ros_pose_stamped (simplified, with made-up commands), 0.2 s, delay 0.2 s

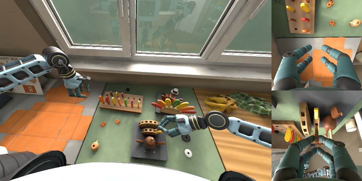R 284 -113 155, -1 77 -64, -100 0 0, 3, tips 18 -9 131, 19 10 131, -19 5 130, -19 -5 130. L 412 337 221, 0 0 -100, -100 1 0, 24, tips 19 20 131, 19 -20 131, -19 -20 131, -19 20 131. Base. Camera 128 7 632, 62 6 -78, 9 -100 0
right_pose: {position: {x: 0.2838, y: -0.1135, z: 0.1553}, orientation: {x: -0.641, y: 0.639, z: 0.302, w: 0.298}}
right_gripper: {position: 0.0029}
right_thumb: {thumb_x: 0.0185, thumb_y: -0.0094, thumb_z: 0.1307}
right_index: {index_x: 0.0186, index_y: 0.0097, index_z: 0.1314}
right_middle: {middle_x: -0.0186, middle_y: 0.0052, middle_z: 0.1297}
right_ring: {ring_x: -0.0186, ring_y: -0.0052, ring_z: 0.1298}
left_pose: {position: {x: 0.4121, y: 0.3373, z: 0.2210}, orientation: {x: -0.702, y: 0.712, z: -0.002, w: 0.001}}
left_gripper: {position: 0.0240}
left_thumb: {thumb_x: 0.0189, thumb_y: 0.0200, thumb_z: 0.1307}
left_index: {index_x: 0.0186, index_y: -0.0203, index_z: 0.1312}
left_middle: {middle_x: -0.0186, middle_y: -0.0197, middle_z: 0.1314}
left_ring: {ring_x: -0.0186, ring_y: 0.0196, ring_z: 0.1307}
base: {forward: 0.0000, left: 0.0000, turn_left: 0.000}

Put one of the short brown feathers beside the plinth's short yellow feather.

right_pose: {position: {x: 0.2834, y: -0.1118, z: 0.1518}, orientation: {x: -0.641, y: 0.640, z: 0.302, w: 0.298}}
right_gripper: {position: 0.0000}
right_thumb: {thumb_x: 0.0184, thumb_y: 0.0060, thumb_z: 0.1231}
right_index: {index_x: 0.0186, index_y: -0.0143, index_z: 0.1178}
right_middle: {middle_x: -0.0186, middle_y: -0.0135, middle_z: 0.1184}
right_ring: {ring_x: -0.0186, ring_y: 0.0134, ring_z: 0.1183}
left_pose: {position: {x: 0.4123, y: 0.3372, z: 0.2209}, orientation: {x: -0.702, y: 0.712, z: -0.002, w: 0.001}}
left_gripper: {position: 0.0242}
left_thumb: {thumb_x: 0.0189, thumb_y: 0.0207, thumb_z: 0.1307}
left_index: {index_x: 0.0186, index_y: -0.0206, index_z: 0.1311}
left_middle: {middle_x: -0.0186, middle_y: -0.0196, middle_z: 0.1315}
left_ring: {ring_x: -0.0186, ring_y: 0.0192, ring_z: 0.1306}
